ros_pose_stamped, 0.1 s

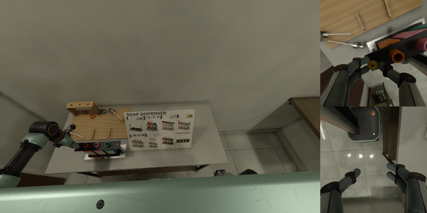R 128 -302 958, 0 0 -100, 100 0 0, 59, tips 0 -39 145, 12 38 146, -12 38 146. L 358 471 966, 0 0 -100, -44 -90 0, 17, tips 0 17 145, 12 -17 146, -12 -17 146. Base. Camera 121 -2 1685, 56 -3 -83, -5 -100 0
right_pose: {position: {x: 0.1284, y: -0.3024, z: 0.9577}, orientation: {x: 0.707, y: 0.707, z: 0.000, w: 0.002}}
right_gripper: {position: 0.0595}
right_thumb: {thumb_x: 0.0000, thumb_y: -0.0387, thumb_z: 0.1454}
right_index: {index_x: 0.0115, index_y: 0.0379, index_z: 0.1464}
right_middle: {middle_x: -0.0115, middle_y: 0.0379, middle_z: 0.1464}
left_pose: {position: {x: 0.3579, y: 0.4708, z: 0.9656}, orientation: {x: -0.974, y: 0.227, z: 0.000, w: 0.001}}
left_gripper: {position: 0.0172}
left_thumb: {thumb_x: 0.0000, thumb_y: 0.0174, thumb_z: 0.1446}
left_index: {index_x: 0.0115, index_y: -0.0170, index_z: 0.1464}
left_middle: {middle_x: -0.0115, middle_y: -0.0167, middle_z: 0.1458}
base: {forward: 0.0000, left: 0.0000, turn_left: 0.000}

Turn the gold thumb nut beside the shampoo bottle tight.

right_pose: {position: {x: 0.1283, y: -0.3025, z: 0.9577}, orientation: {x: 0.707, y: 0.707, z: -0.001, w: 0.002}}
right_gripper: {position: 0.0601}
right_thumb: {thumb_x: 0.0000, thumb_y: -0.0390, thumb_z: 0.1454}
right_index: {index_x: 0.0115, index_y: 0.0390, index_z: 0.1466}
right_middle: {middle_x: -0.0115, middle_y: 0.0390, middle_z: 0.1466}
left_pose: {position: {x: 0.3570, y: 0.4713, z: 0.9659}, orientation: {x: -0.890, y: 0.457, z: 0.000, w: 0.001}}
left_gripper: {position: 0.0020}
left_thumb: {thumb_x: 0.0000, thumb_y: 0.0077, thumb_z: 0.1410}
left_index: {index_x: 0.0115, index_y: -0.0089, index_z: 0.1436}
left_middle: {middle_x: -0.0115, middle_y: -0.0103, middle_z: 0.1438}
